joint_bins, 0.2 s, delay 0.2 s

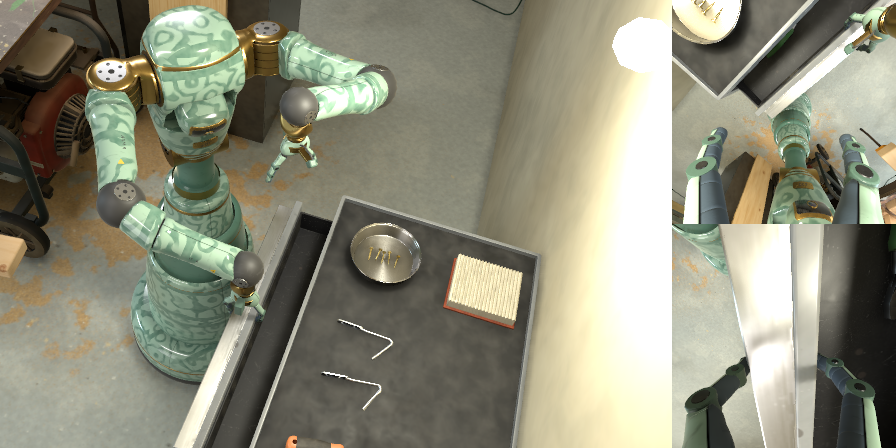R joints 90 22 -104 70 92 -74 4, 480 -83 924, 0 0 -100, 71 71 0, 43, tips 0 -29 96, 0 25 97. L joints 104 33 -71 106 -74 111 -12, 351 73 1165, 0 0 -100, 0 -100 0, 83, tips 0 50 96, 0 -49 97. Torso joints 423. Camera 1097 -378 2196, -47 36 -80, 48 87 12

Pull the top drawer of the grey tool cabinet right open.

132 154 125 165 120 130 139 88 128 126 129 128 128 128 128 128 128 129 128 128 129 255 128 128 128 128 128 128 128
